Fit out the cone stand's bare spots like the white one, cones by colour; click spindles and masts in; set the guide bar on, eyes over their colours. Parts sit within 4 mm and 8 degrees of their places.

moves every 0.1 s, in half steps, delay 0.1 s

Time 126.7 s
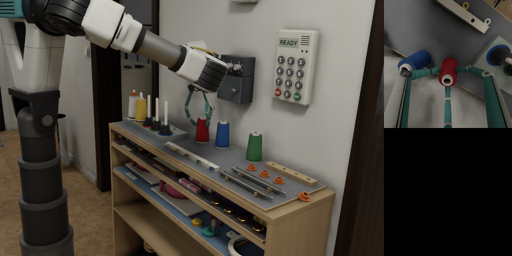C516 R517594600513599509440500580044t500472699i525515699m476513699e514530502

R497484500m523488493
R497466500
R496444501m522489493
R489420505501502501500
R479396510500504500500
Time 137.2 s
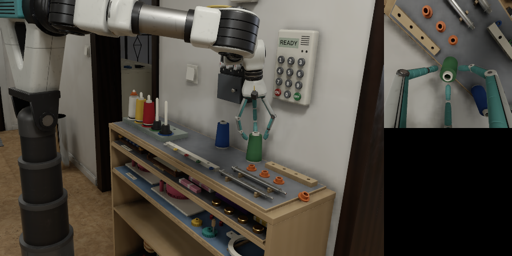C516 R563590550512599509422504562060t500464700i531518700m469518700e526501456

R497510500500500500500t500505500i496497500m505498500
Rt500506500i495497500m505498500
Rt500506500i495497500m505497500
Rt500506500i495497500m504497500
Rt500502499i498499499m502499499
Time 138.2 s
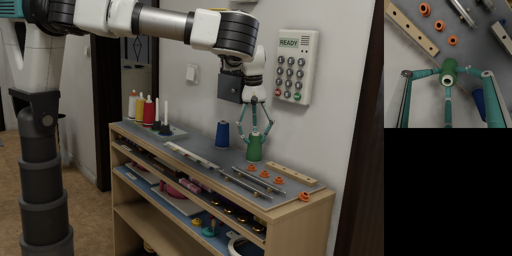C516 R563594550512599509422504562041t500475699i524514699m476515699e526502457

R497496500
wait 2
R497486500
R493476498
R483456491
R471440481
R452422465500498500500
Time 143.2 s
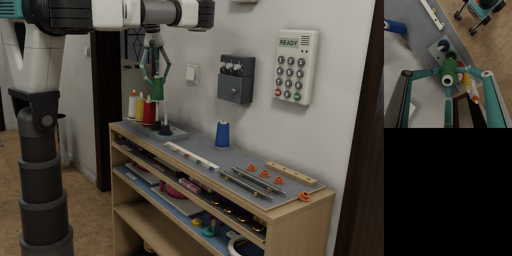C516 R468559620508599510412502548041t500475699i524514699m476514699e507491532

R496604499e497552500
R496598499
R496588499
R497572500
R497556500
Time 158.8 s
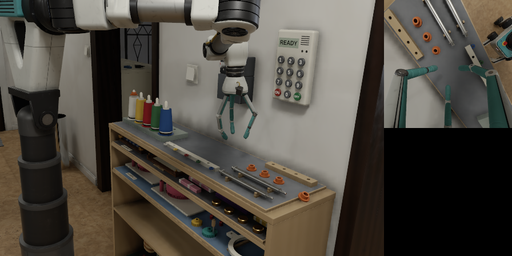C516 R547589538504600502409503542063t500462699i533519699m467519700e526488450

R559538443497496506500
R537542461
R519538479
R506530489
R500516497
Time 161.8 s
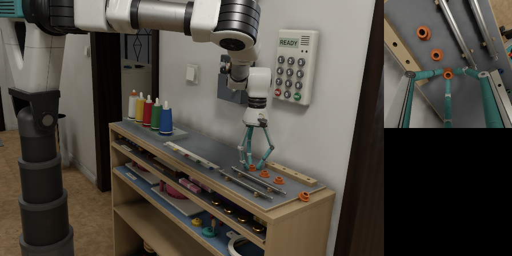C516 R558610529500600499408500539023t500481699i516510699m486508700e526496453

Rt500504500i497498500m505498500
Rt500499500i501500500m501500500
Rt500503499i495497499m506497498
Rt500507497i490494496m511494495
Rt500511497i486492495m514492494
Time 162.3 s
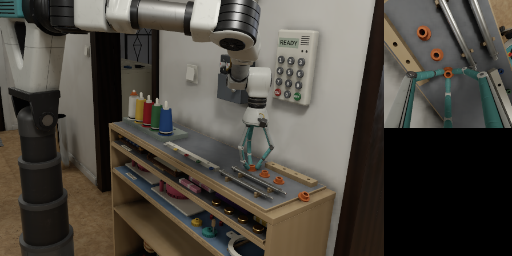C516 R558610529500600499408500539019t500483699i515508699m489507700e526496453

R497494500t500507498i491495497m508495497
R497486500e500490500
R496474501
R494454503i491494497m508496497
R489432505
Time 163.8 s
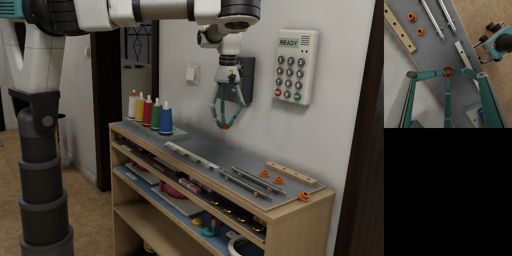C516 R530578550501600499408501539017t500484699i514509699m490506699e528483463

R383474589
R384474590501500501500e497482598
R386474592
R386472592i491493496m508497497
R387474593
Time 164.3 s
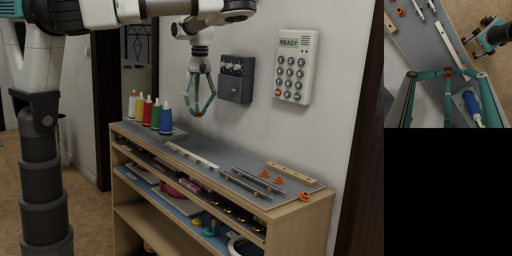C516 R507573568500600499408500539017t500484699i514509699m490506699e527479484

R388474595e474486614
R391474597e467482616
R393472599
R395472602
R398472605
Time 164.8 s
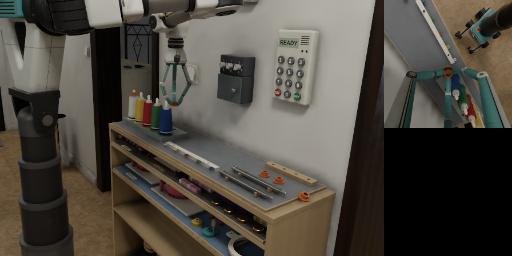C516 R487569586500600499408500539017t500484699i515508699m490507699e521476504

R405472609
R408474612m507496498e432492611
R415472616503500500500
R419472621
R425472623
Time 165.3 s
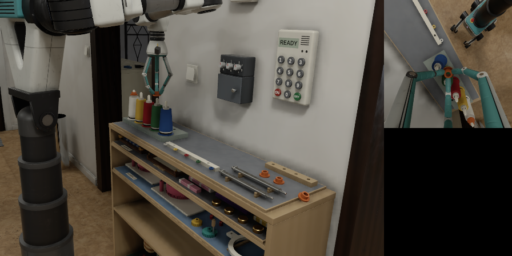C516 R466563611500600500408500539017t500484699i515508699m490507699e505475533

R429474625
R433476626e390510602
R435482625e380512597
R442494615e379518587
R449506600
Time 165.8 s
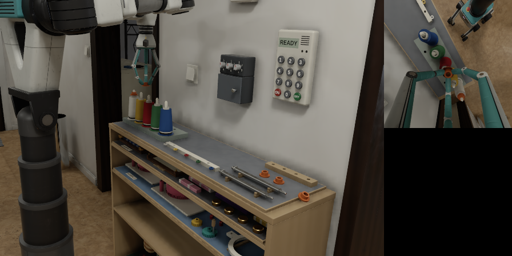C516 R452559637500600499408500539017t500484699i515508699m490507699e482477553

R464524572t500508498i488493496m509494497
R478536544t500507498i489494496m507495497
R488538520t500506498i490494496
R496530507m507496497
R499518501
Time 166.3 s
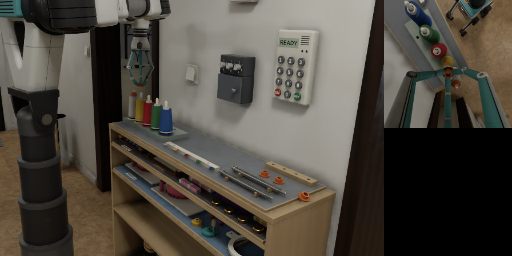C516 R446564649500600500408500539017t500484699i514508699m489506699e470483560

hold
hold
hold
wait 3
R499498496
Ri491493497m507497498
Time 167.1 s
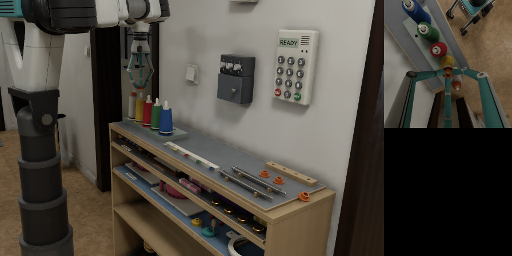C516 R446566649500600500408500539017t500484699i514508699m489506699e470484560

hold
hold
R499498499
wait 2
R500504503
R501512507503500500500
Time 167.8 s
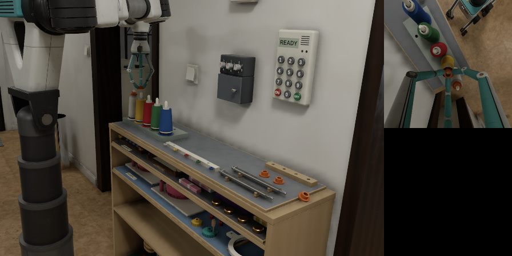C516 R446566649500600500408500539017t500484699i515508699m489506699e471484560

R501520507
R500524503
R500526500
R497526500
R497526500
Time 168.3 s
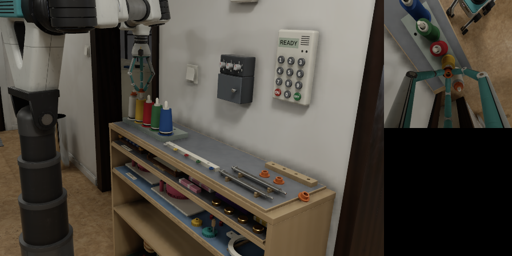C516 R447571650500600502408499539017t500484699i515508699m489506699e470487560

R496526499
R497522497
R497516497
R499508499
hold
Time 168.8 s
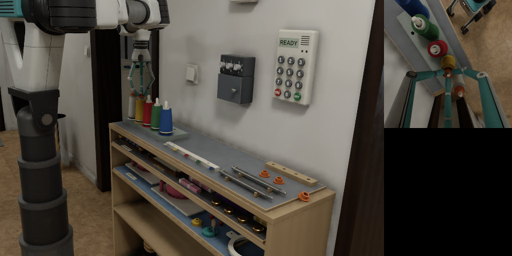C516 R447576650500600502408499539017t500484699i515508699m490506699e470490560

hold
hold
R496500499t500505498i493495497m505498498
Rt500502499i498498499m502499499e494498503
Rt500499500i501500500m499500500
R499494499t500499500i501501500m499501500
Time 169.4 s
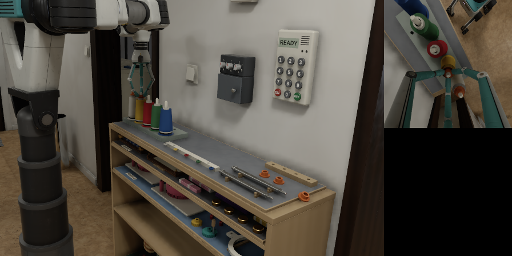C516 R447576650500600502408499539019t500483698i515508699m489507699e470490560

R499486499t500498500i502501500m498501500
R501474496t500498500i502501500m498501500
R510456485t500494500i505503500m494504500
R523442466t500489500i509506500m487507500
R548442440t500487500i511506500m486508500e584454449
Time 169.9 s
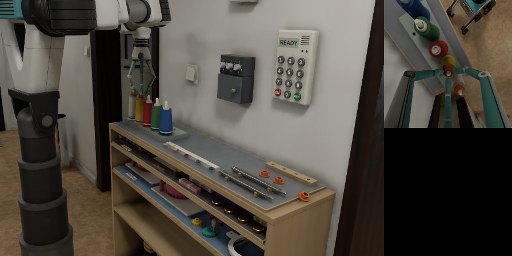C516 R448571649500600502408499539034t500476699i521512699m482511699e473486559

R568452415t500491501i507504500e607456432
R583468397e620460414
R589486385m498501500e619472404
R592498382
R592506382
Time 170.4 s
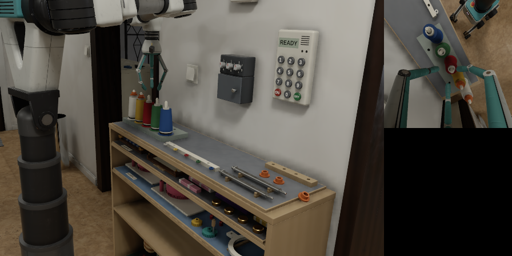C516 R463565631500600503408499539053t500467700i528516699m472516699e492479546

R591510384
R589512385e585500389
R588514384e575500391
R588516384497500500500e568500386
R586520385e561506385
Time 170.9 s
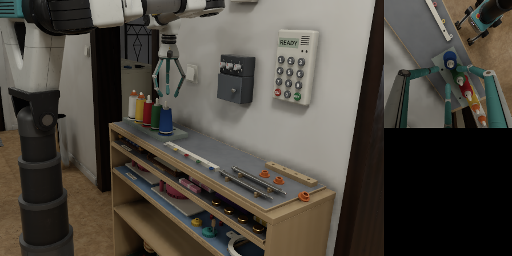C516 R484568605500600502408499539053t500467700i528516699m472517699e515478519

R586522385e554510383
R586526385e547512382
R585528384e541514376
R585528384e534516375
R586528385e527520376
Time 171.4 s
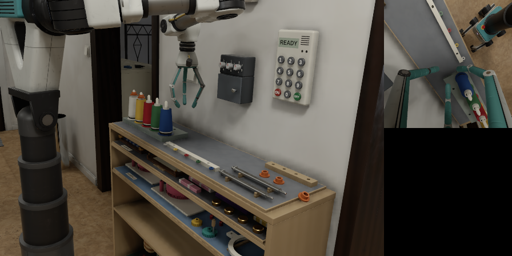C516 R503573582500600502408499539053t500467700i528516699m472517699e525480494

R588524387e520520377
R592520388e513516379
R593514390e506514386
R598512391e500514388
R599508392e494512397
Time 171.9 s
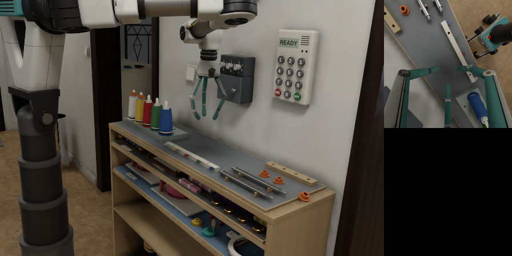C516 R522578559499600502408499539053t500467700i528516699m472517699e528483469

R600506394499500499500
R602502395
R603500397
R603504397499500499500
R603512397e483510433
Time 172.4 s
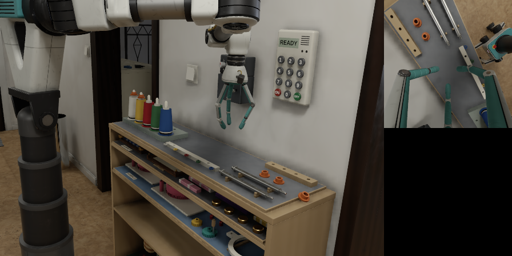C516 R544579538499600501408499539053t500467700i528516699m472517699e526486449

R600522400
R596534404
R583554416499500499500
R566568430
R542574454
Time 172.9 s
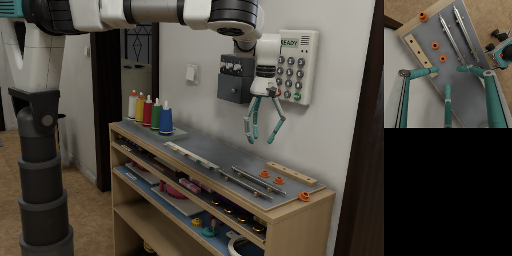C516 R563588519499600501408499539053t500467700i528516699m472517699e523489440

R523570475
R507554490
R500538497
hold
R497506500
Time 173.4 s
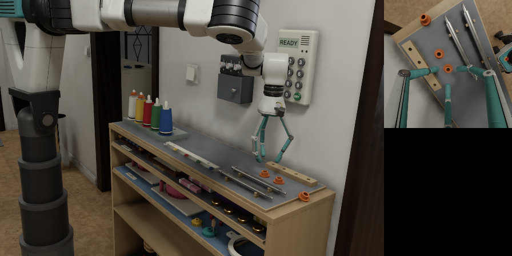C516 R567599516500600500408499539053t500467700i528516699m472517699e523492441

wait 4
R496496501
hold
hold
R494504503t500505500i496498500m504498500
R494514503499502499500
R494530503t500505500m504497500e505504517
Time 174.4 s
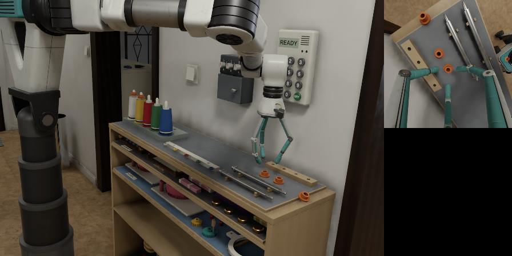C516 R567599517500600501408500539048t500470700i526515699m473516699e524492442

R496542501t500505500i497498500m504497500
R497546503t500505500i497498500m504498500
R497542500t500505500i497498500m504498500
R497532500t500505500i497498500m504498500
R497520500t500505500i497498500m504498500
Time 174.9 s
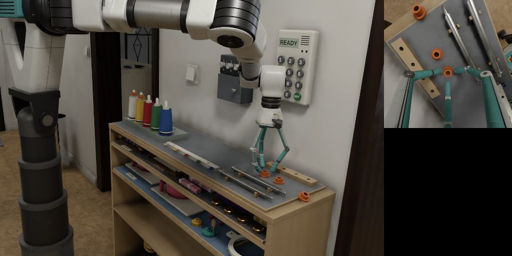C516 R567609517500600500408500540033t500478700i521512699m480512699e525494446

R496510499t500505500i497498501m504498500
Rt500505500i497498501m504498500
Rt500505500i496498500m504498500
Rt500505500i495498500m504498500
Rt500505500i495497500m504498500
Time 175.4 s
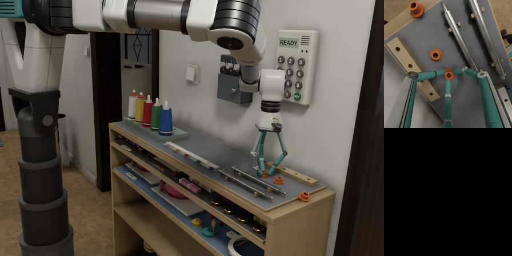C516 R566610517500600500408500540021t500486700i517509700m486509699e525495446

Rt500501500i498499500m501499500
Rt500505498i493496497m506496498
Rt500509496i487493494m511493495
Rt500511496i485491494m514492495
Rt500507498i491495497m510495497
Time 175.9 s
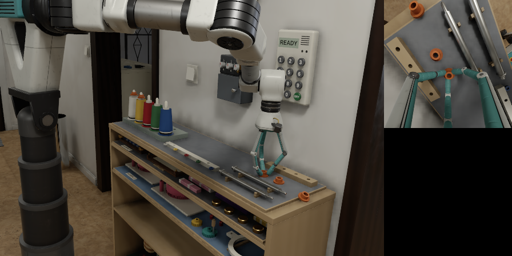C516 R566610517500600500408500540016t500488699i515508699m487507699e525495446

R497492500t500506498
R497482500
R497464500
R496440501
R491412506
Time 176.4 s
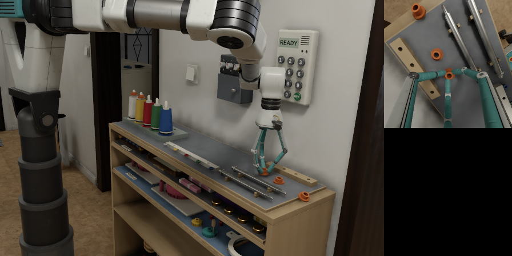C516 R566606517500600500408500540017t500488699i515509699m487507699e524494444

R487386513e495468480
R478370521
R467364532
R453370546499500501500m510496496
R440380561
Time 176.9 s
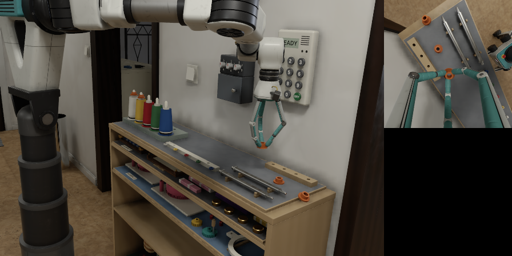C516 R562582522501600500408501540017t500488699i515509699m487508699e523487440

R427398577e509470535
R415418591e513470551
R407440599e515466564
R401460605
R397474606
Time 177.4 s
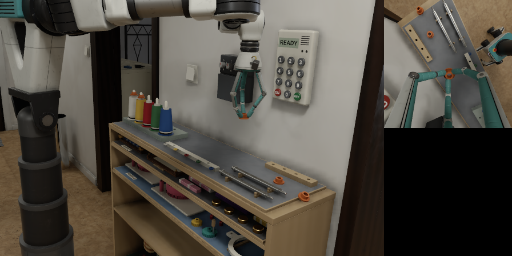C516 R546566539500600499408501540017t500488699i515509699m487508699e526481451

R397480609
R397482609e510484593
R395482610e506482598
R394484609e500478603
R395484607e496482607
